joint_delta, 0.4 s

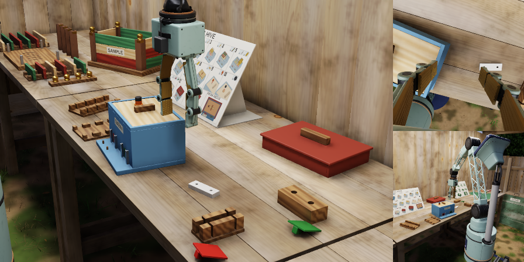R joints 58 18 118 2 44 -32, 352 -501 175, 1 2 -100, -46 -89 -2, 98. Torso joints 46. Base. Camera -807 -1092 634, 84 39 -37, 42 -91 0

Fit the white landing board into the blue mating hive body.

R571543461481491384500 B500500500
